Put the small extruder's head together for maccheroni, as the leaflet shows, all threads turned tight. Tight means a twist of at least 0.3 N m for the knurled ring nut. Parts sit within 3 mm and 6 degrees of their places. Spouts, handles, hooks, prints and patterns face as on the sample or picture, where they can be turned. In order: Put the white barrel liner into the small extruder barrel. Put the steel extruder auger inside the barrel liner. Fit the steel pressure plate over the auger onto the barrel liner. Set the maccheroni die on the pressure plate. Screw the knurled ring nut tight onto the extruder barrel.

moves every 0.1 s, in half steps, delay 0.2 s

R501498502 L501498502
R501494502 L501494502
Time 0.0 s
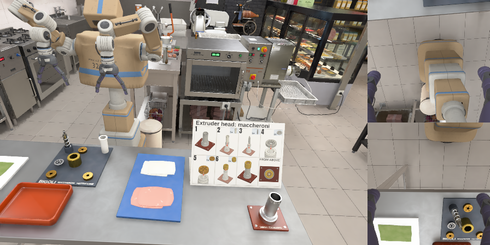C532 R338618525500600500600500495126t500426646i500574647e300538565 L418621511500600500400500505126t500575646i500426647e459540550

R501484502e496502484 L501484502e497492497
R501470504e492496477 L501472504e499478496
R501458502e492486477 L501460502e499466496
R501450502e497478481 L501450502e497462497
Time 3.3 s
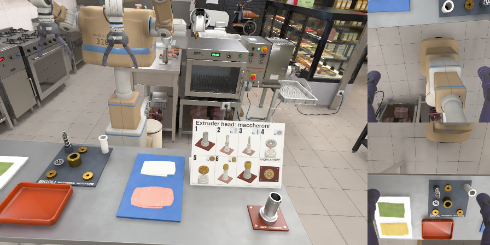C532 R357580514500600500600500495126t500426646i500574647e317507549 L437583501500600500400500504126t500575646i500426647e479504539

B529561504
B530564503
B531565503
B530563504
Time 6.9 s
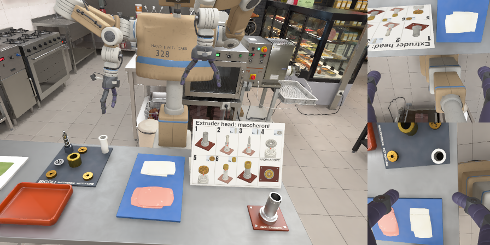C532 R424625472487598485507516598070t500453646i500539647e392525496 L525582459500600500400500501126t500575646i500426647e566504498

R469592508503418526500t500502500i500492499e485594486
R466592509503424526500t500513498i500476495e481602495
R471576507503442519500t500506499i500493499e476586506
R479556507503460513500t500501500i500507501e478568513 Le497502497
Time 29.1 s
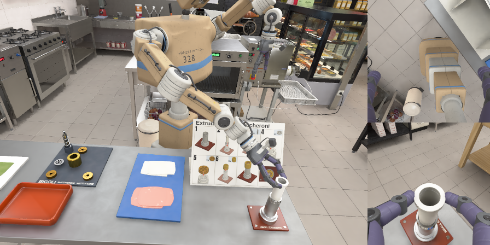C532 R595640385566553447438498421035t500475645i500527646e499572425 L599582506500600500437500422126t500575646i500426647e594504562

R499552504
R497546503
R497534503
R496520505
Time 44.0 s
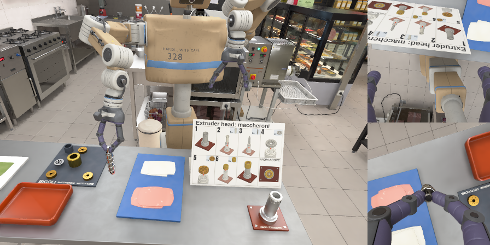C532 R450623398489594468405500532005t500488645i500510647e425540465 L557582458500600501402500483126t500575646i500426647e588504503

B523540578
B523540578
B523541579
B522539577
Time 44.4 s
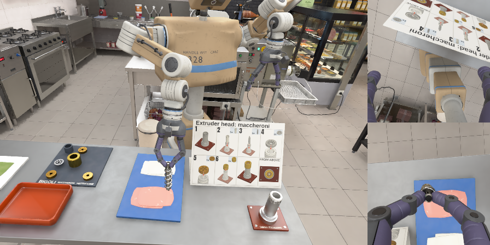C532 R505623382496594467401500510005t500488645i500510647e463540443 L595582465500600500408500461126t500575646i500426647e614504515

B520536571
B519533564
R495494505498500499500 B517529557
B514523547
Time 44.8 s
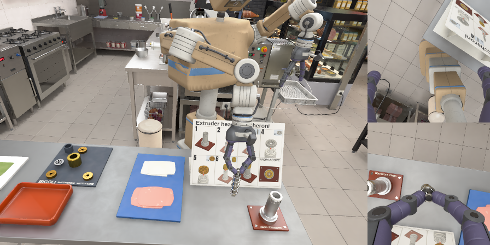C532 R560623379504594467401500488005t500488645i500510647e506540429 L630582480500600500419500442126t500575646i500426647e637504534

B511519538
B508513527
B505507515
hold
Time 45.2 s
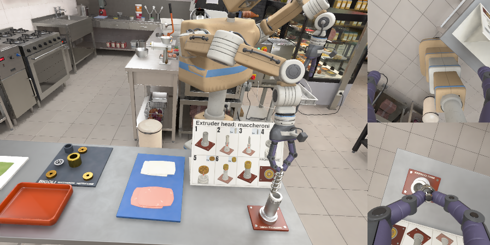C532 R592622384508594467403500475005t500488645i500510647e536539425 L649582493500600500427500431126t500575646i500426647e650504548

hold
hold
hold
hold
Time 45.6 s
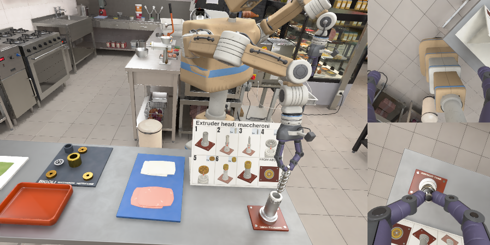C532 R596622384509594467404500474005t500488645i500510647e541540425 L650582494500600500428500430126t500575646i500426647e652504551

hold
hold
hold
hold
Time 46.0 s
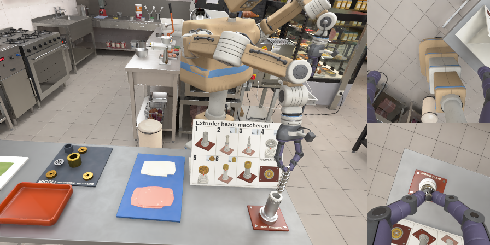C532 R596623384509594467404500473005t500488645i500510647e541540425 L651582494500600500428500430126t500575646i500426647e652504551

hold
R498498506
R496502505
R495504505
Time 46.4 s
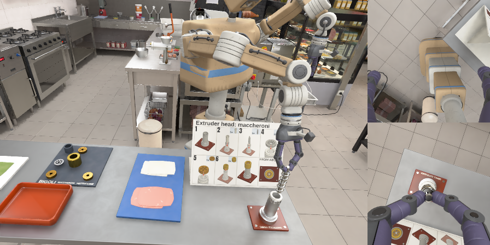C532 R596623384509594467404500474005t500488645i500510647e541540425 L650582494500600500428500430126t500575646i500426647e651504551

R495504505
hold
hold
hold
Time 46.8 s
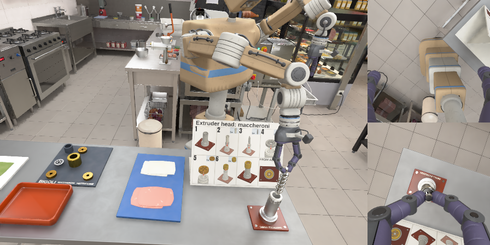C532 R595624384509594467404500474005t500488645i500510647e541541425 L650582494500600500428500430126t500575646i500426647e651504551

hold
hold
R501496504
hold
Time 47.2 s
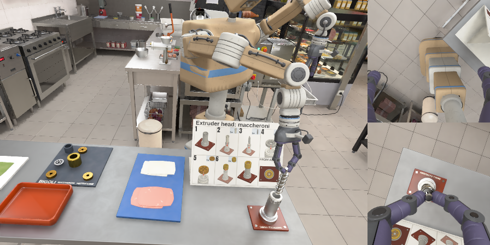C532 R595624384509594467404500474005t500488645i500510647e541541425 L650582494500600500428500430126t500575646i500426647e651504551

hold
R500494506
hold
hold
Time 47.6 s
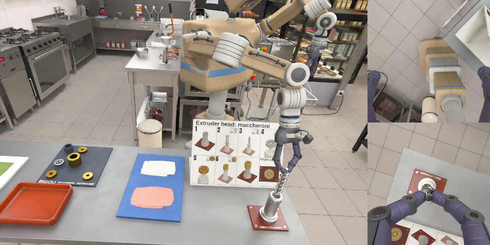C532 R595625384509594467404500474005t500488645i500510647e541541425 L650582494500600500428500430126t500575646i500426647e651504551

R499498504
R499504504
R499510504
R498514506500498500500
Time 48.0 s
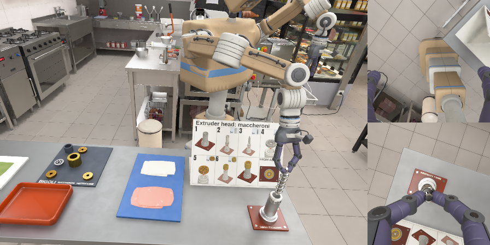C532 R595625384509594467404500474005t500488645i500510647e541541425 L650582494500600500428500430126t500575646i500426647e651504551

R498514506
R499512504
R499508504
R499504504
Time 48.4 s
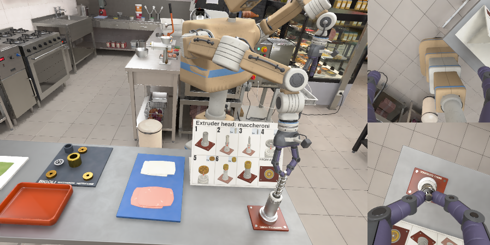C532 R595629384509594467404500473005t500488645i500510647e541543425 L650582494500600500428500430126t500575646i500426647e651504551

hold
hold
hold
R498516506
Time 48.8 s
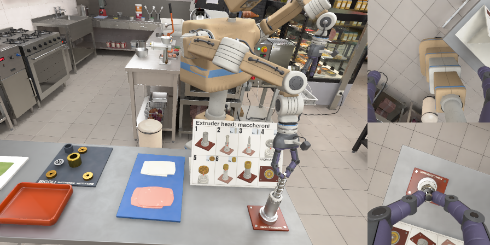C532 R595631384509594467404500473005t500488645i500510647e542544424 L650582494500600500428500430126t500575646i500426647e651504551

R498536506
R498552506
R501556504
R501556504498502499500
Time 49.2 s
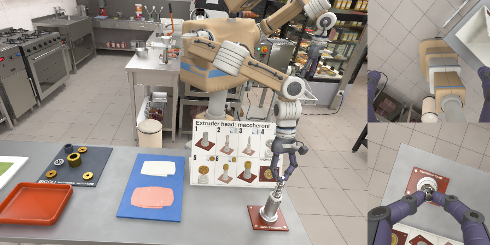C532 R595636384509594467404500473005t500488645i500510647e542547424 L650582494500600500428500430126t500575646i500426647e651504551

R499550504
R498536506
R499522504
R499514504
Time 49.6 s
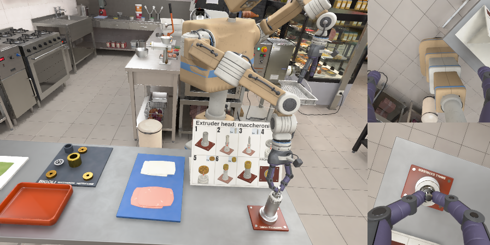C532 R596649384509594467404499474005t500488645i500510647e545555425 L650582494500600500428500430126t500575646i500426647e651504551

R499512504
R499506504
hold
R498496506
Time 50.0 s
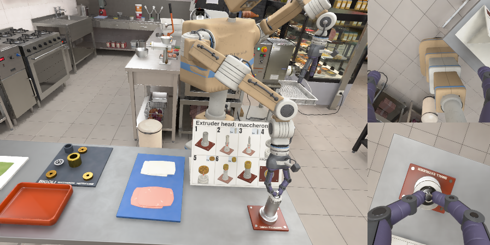C532 R596653384509594467404500474005t500488645i500510646e546558426 L650582494500600500428500430126t500575646i500426647e651504551

hold
R499498504t500512495i500481491
Rt500504498i500493497
Rt500499500i500501500
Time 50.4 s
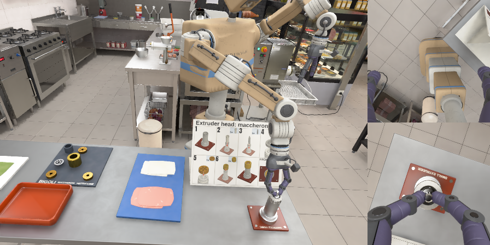C532 R596653385509594467404500474005t500488645i500510646e546559426 L650582494500600500428500430126t500575646i500426647e651504551

Rt500497500i500503500
Rt500495500i500505500
Rt500492500i500508499
Rt500491501i500508500
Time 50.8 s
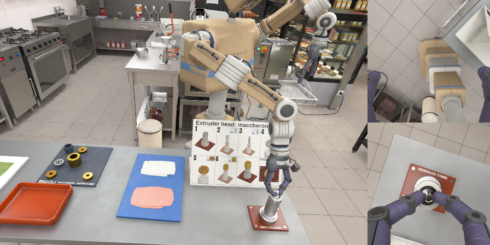C532 R596653385509594467404500474009t500487645i500512647e546559426 L650582494500600500428500430126t500575646i500426647e651504550

Rt500491501i500508500
R499494504t500494501i500506501
R499478504t500502500i500497499
R499458504t500512497i500485496
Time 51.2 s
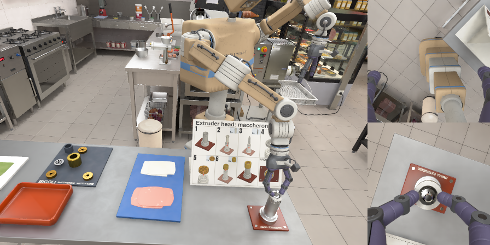C532 R596653385509594467404500474025t500478646i500519646e546559426 L650582494500600500428500430126t500575646i500426647e651504550

R497448503t500518494i500475491
R497450503t500500501i500502502
R499468504i500510504
R499486504
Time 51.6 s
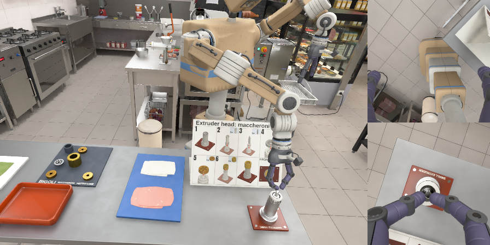C532 R595645384509594467404500473000t500490642i500505641e544554425 L650582494500600500428500430126t500575646i500426647e651504551

hold
hold
hold
B498497494
B495492484
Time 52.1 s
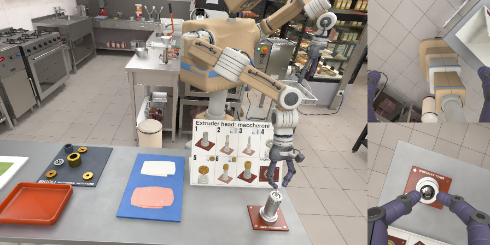C532 R596643384509594467404500474020t500481646i500518647e544552425 L650582494500600500428500430126t500575646i500426647e651504550

B491487473
B487483462
B483477451
B480473443
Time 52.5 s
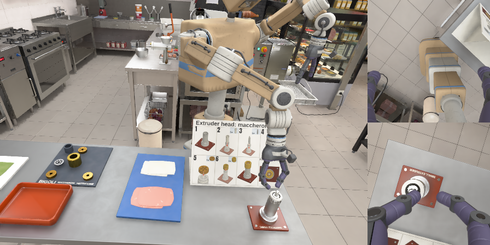C532 R586643383507594466403499478020t500481646i500518647e535552425 L645582490500600500425500433126t500575646i500426647e648504546

B478470436
B475467428
B473465424
B471464421
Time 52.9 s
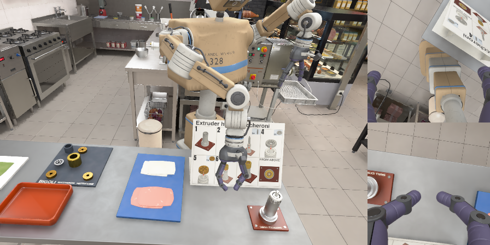C532 R545643379502594466400500494020t500481646i500518647e502552429 L621582475500600500415500447126t500575646i500426647e634504530

B471464421
B472464421
B473466424
B474467427
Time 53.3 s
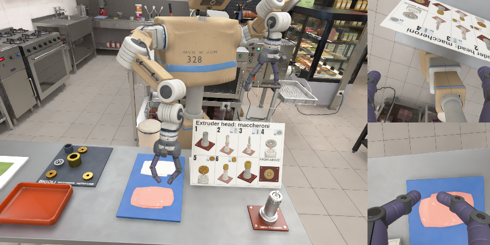C532 R487643386494594466402500517020t500481646i500518647e457552445 L584582462500600501405500468126t500575646i500426647e609504513

B476469433
B480472441
B483476449
B486482461
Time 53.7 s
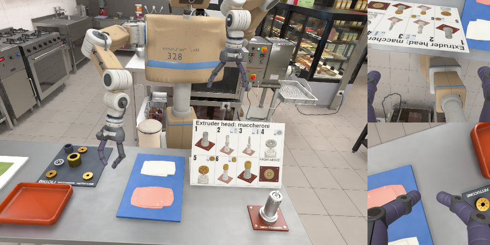C532 R443643402488594468407500536020t500481646i500518647e421552468 L552582458500600501401500486126t500575646i500426647e584504502

B489486470
B494492482
hold
hold
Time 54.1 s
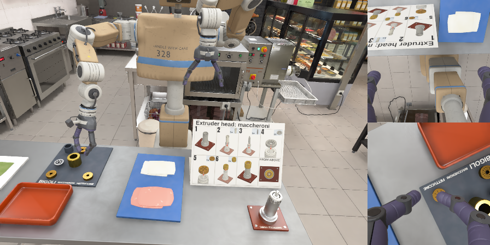C532 R411643420483594470413500549020t500481646i500518647e403552485 L527582459500600500400500501126t500575646i500426647e568504498

hold
hold
hold
R484502514500502500500t500493500i500507500
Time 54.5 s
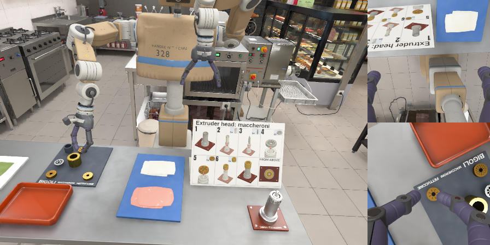C532 R409643421482594471414499550020t500481646i500518647e401552487 L525583459500600501400500502126t500575646i500426647e566504498

R469510523500506500500t500482500i500518500
R452518532500510500500
R439524541500514500500
R429530547500516500500 L503498503
